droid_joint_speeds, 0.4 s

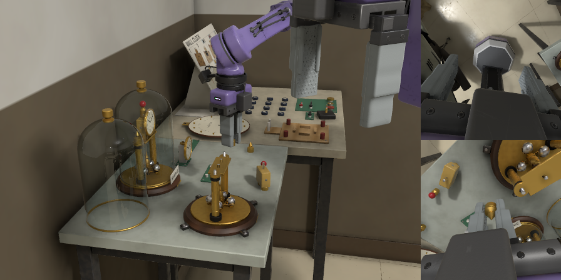R joints 100 100 66 125 -71 -95 -60, 356 -416 147, 0 0 -100, 90 43 0, 17. L joints 142 19 46 82 -9 -99 69, 531 125 414, 0 0 -100, 0 -100 0, 94. Torso joints 821. Base. Camera 836 473 551, -40 -84 -37, -90 44 -2

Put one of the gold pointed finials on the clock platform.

[0.08, -0.14, 0.04, -0.01, 0.13, -0.11, -0.55, 1.00, 0.00, 0.00, 0.00, 0.00, 0.00, 0.00, 0.00, 0.00, 0.000, 0.000, 0.000, 0.000]
